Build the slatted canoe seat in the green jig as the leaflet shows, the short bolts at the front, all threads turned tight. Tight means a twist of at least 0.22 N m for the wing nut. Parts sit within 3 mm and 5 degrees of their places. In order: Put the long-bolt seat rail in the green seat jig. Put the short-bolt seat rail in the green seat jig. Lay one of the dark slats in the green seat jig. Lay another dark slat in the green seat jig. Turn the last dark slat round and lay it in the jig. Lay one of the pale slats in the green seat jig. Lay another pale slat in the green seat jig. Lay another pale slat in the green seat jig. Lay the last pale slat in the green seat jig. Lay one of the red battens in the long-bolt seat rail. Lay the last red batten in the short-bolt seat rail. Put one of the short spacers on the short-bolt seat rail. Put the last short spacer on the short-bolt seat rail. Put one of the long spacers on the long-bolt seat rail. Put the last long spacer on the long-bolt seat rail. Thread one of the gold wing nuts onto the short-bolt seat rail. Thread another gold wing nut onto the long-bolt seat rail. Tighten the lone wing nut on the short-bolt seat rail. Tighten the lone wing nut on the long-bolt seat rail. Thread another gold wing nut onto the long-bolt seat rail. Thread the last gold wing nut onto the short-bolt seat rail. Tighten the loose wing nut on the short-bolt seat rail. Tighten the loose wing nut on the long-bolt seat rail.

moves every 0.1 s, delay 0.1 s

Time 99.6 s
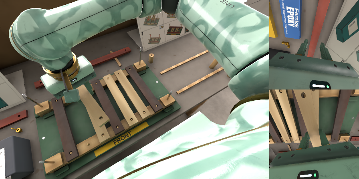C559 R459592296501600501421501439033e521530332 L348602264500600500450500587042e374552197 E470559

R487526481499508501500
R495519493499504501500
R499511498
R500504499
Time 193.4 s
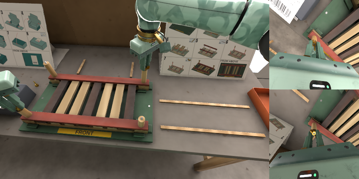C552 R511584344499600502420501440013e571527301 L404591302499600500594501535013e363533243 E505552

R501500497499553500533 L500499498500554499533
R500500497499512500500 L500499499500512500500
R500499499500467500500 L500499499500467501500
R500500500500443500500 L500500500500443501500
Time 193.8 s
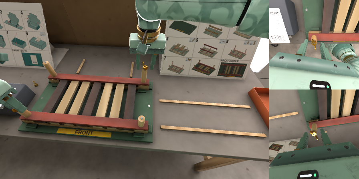C552 R511584343500600502400500498046e570522300 L404590301500600500597500475046e363533242 E505552

R500500500500438500500 L500500500500438500500
R500499500500438500500 L500500500500438500500
R500499499501438500500 L500499499500438501500
R500500500501439500500 L501499500500438501500
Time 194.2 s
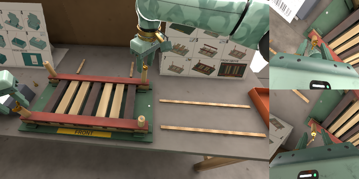C552 R511584343499600501436500423046e571530301 L404590301500600500583500556046e363533242 E505552

R500500500501438500500 L501500500500438501500
R500500499501438500500e499510499 L500500500500438500500e500502499
R500500499501438500500e496518499 L499500500500438500500
R500499499501439500500 L500499500501438501500
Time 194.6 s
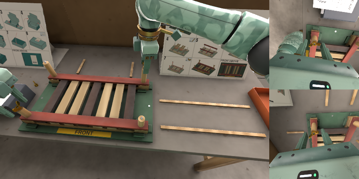C552 R511584343498600500521500402046e571536301 L404591302500600499507501600046e363533243 E505552

R500501499501439500500 L500500499500439501500
R501500500501438499500 L500499500500439501500
R501499499501442499500 L500499499500442500500
R500499499501464500500 L500500499500463500500
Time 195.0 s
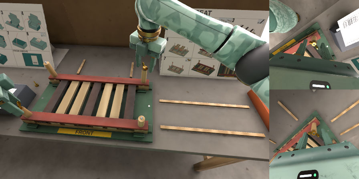C552 R511585343499600499589501455046e568545301 L404591302500600500427500568046e363534243 E505552

R499500499500486500500 L500500500500486500500
hold
R500499500 L500499500500500500500
hold
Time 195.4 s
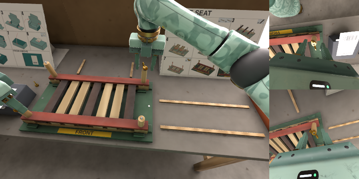C552 R511585343500600499599500487046e567547301 L404591302500600500409500541046e363533243 E505552

hold
R500500499500525500460 L501500499500525500460
R500500500500550500460 L501500499500550500460
R500499500500561500468e506487501 L500499499500561499471
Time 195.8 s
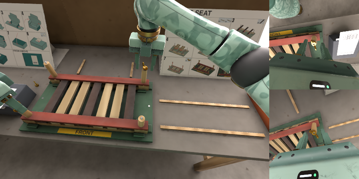C552 R511585343500600499597500474032e568546301 L404591302500600500414500552029e363533243 E505552

R500499499500562501500 L500499499500562499500
R500499499499562501500 L501499499500562499500
R500500499499562500500 L501499499500562500500
R500500499499561500500 L501499499500562500500
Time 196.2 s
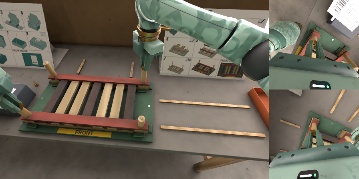C552 R511584343498600500540501408013e570539301 L404591302500600500486500599013e363533242 E505552

R501500499499561500500 L500499499500562499500
R501500499499562500500 L500500498499562499500
R501500498499562500500 L500499498499562499500
R501500498499562500500 L500499498500562500500
